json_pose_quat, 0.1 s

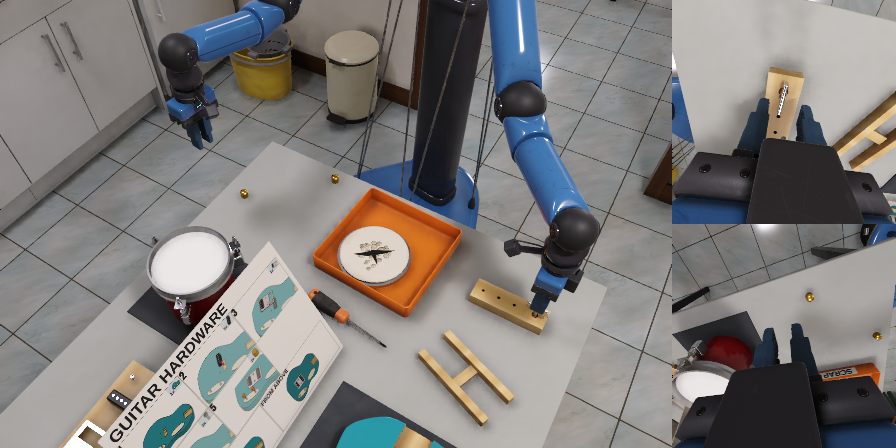R 703 -86 220, 1 1 -100, -100 -8 -1, 18. L 458 663 91, 0 0 -100, 98 21 0, 34. Base. Camera 1156 819 1100, -43 -46 -78, -70 71 -3
{"right": {"position": [0.703, -0.086, 0.220], "rotation": [0.007, -0.736, 0.677, -0.004], "gripper": 0.018}, "left": {"position": [0.458, 0.663, 0.091], "rotation": [0.001, 0.630, 0.776, 0.000], "gripper": 0.034}, "base": [0.000, 0.000, 0.000]}

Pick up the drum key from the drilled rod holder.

{"left": {"position": [0.458, 0.663, 0.075]}}
